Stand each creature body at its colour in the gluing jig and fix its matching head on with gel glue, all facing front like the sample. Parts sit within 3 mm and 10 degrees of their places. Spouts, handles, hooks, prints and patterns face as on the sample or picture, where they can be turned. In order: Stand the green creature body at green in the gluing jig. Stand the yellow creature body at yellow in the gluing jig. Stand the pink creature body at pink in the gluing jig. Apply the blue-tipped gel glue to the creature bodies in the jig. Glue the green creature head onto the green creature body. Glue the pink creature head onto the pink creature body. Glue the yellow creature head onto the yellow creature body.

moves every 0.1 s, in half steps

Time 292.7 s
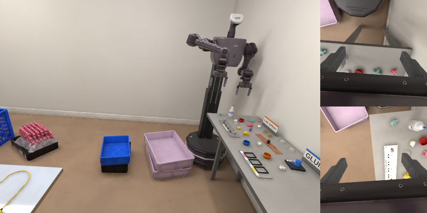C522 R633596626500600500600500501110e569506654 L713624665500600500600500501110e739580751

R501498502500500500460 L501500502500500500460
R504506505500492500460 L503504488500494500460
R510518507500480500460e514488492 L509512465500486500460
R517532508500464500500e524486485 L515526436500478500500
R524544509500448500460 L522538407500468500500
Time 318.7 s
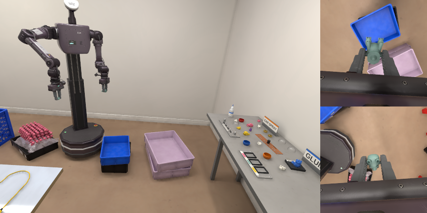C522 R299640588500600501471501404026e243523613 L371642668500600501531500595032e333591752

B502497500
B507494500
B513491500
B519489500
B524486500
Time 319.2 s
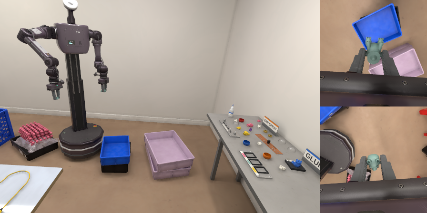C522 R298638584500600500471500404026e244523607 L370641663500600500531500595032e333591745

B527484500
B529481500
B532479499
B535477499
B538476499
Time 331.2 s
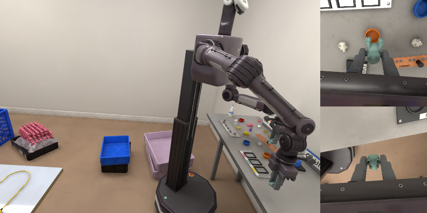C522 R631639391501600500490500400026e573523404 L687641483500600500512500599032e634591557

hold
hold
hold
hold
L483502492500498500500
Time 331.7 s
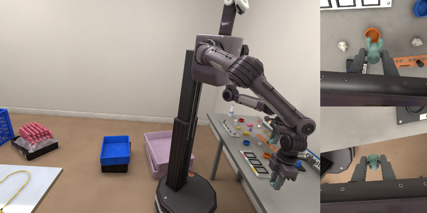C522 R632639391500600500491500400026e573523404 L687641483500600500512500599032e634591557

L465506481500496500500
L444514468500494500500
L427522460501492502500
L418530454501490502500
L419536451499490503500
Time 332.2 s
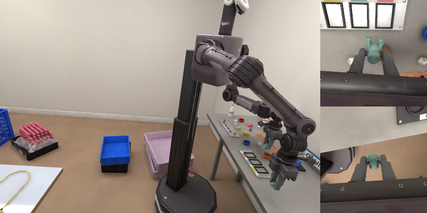C522 R632639391500600500490500400026e573523404 L674646475499600501506499600032e634591555

L430544457499492503500
L444550468
L469546485500498500500
L490534498
L499518503
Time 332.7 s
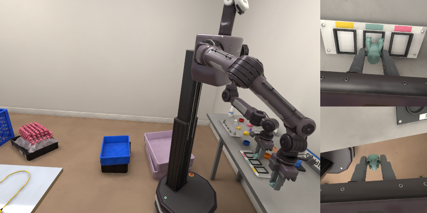C522 R632639391500600500490500400026e573523404 L659658466499600501501499600032e631591549

L500504504498500501500
hold
L499498503
L498500501
L503512501499498498500
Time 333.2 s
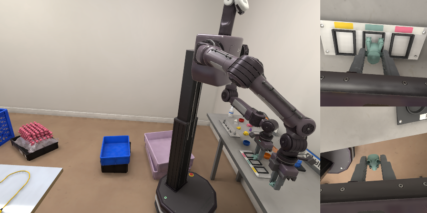C522 R632639391500600500491500400026e574523404 L659660466498600501501499600032e630591549

L504526500
L503526501499498498500
L501520502
L499516503
L499514503500500500511
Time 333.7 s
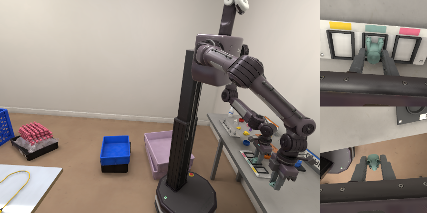C522 R632639391500600500490500400026e573523404 L660666466499600501500499600032e629591548

hold
L501502502
hold
hold
hold
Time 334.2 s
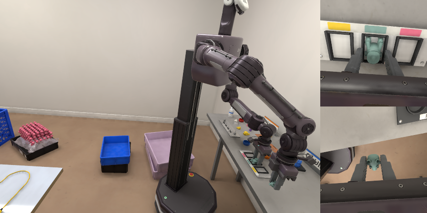C522 R632639391500600500490500400026e574523404 L659667466499600501499499600043e629591547

hold
hold
L501480502
L501458502
L499432503
L498412505
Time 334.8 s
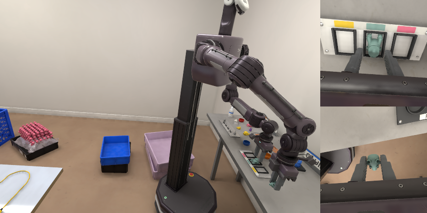C522 R632639391500600500491500400026e574523404 L660661465499600501500499600043e631591550

L500406504
L502410504
L501430502
L499456503
L499478503
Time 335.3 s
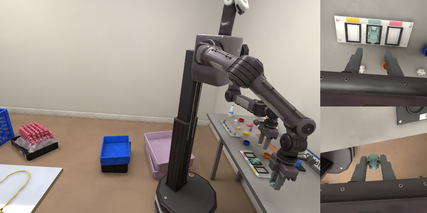C522 R632639391500600500490500400026e573523404 L659639466499600500500500600043e637591552

hold
hold
hold
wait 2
L503500503499502498500
L512502503498508495500
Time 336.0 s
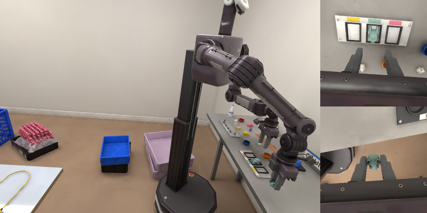C522 R632639391500600500490500400026e573523404 L660637466500600501500499600043e638591552

L524502505497516488500
L534502507496524482500
L543502507496532477500
L552504507497542473500
L558504507499550470500
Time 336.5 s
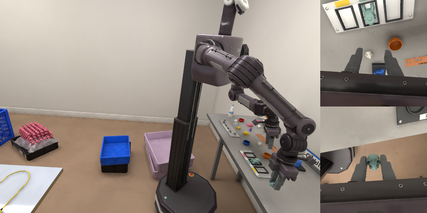C522 R632639391500600500491500400026e573523404 L670639467518598495527500596043e645590558

L559502509500556467500
L558502511502564466500
L552504514505570467500
L544506520509574467500
L536510527515578469500e566460554
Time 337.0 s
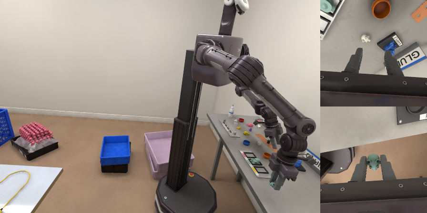C522 R632639391500600500491500400026e573523404 L686640470542588479580476555043e661584571

L528516538518582472500e567452556
L519522551521582478500e559446557
L510526566525580482500e551440556
L502532582528580485500e546436554
L495532596531576491500e541432552
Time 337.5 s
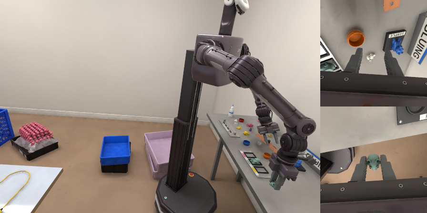C522 R632639391500600500491500400026e573523404 L690648488536587467587455477043e678567587

L493532611533570496500e535430548
L491528620534564502500e530428543
L488522628534558507500e524428539
L487514631531552510500e516430536
L485506627529544511500e512436532
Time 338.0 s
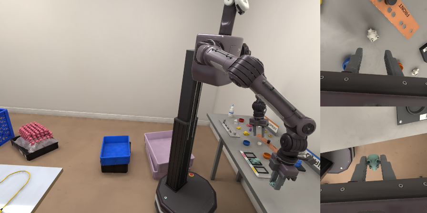C522 R632639391500600500490500400026e574523404 L687654519518596479561472426043e685546600

L484500621527536512500e507444525
L483496609524530513500e503452521
L485492592519524513500e501458517
L486490576516518510500
L489490558512514508500
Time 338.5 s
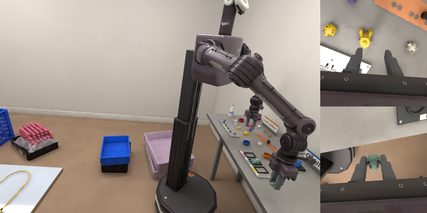C522 R632639391500600500490500400026e574523404 L683652547503600496540495408043e686532607

L491492539510508507500
L495496518
L498498505
L496500502500500500500
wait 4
L497498499
hold
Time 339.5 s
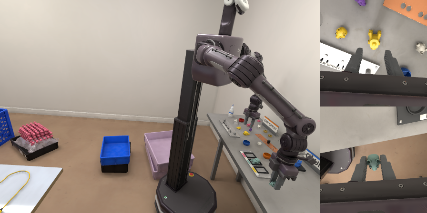C522 R632639391500600500491500400026e574523404 L682652552500600500536500407043e686530608

L497498499
hold
hold
L497522499500500500505
L497548499
L498564501
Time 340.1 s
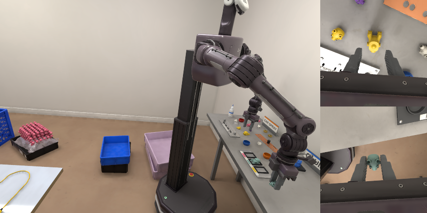C522 R632639391500600500490500400026e574523404 L682659552500600500536500407048e686534606

L500566500
L498552501
L496532502
hold
L498502501
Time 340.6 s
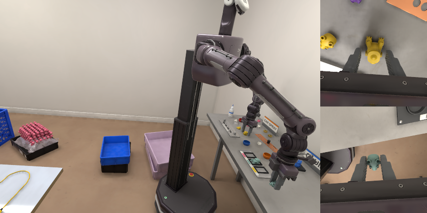C522 R632639391500600500491500400026e574523404 L682669552500600500536500407048e685543603

hold
L497498499500500500478
hold
hold
hold
